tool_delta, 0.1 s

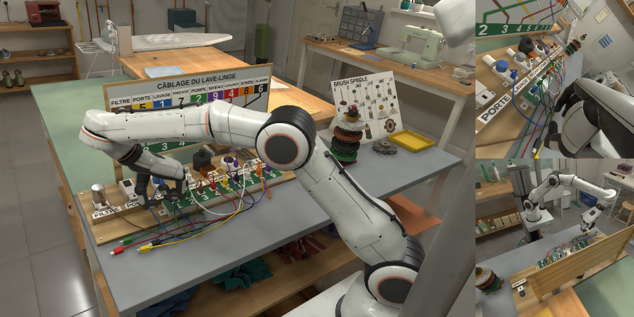R -166 625 774, 6 99 -10, 82 1 57, 12, tips 24 43 154, 25 91 156, 9 62 106, -14 58 93, -30 55 84. Base. Camera 727, 3 51 86, 100 -6 0

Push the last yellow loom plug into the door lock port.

R493485510506495531500t500500500i500500500m500500500r500500500l500500499 B500500500
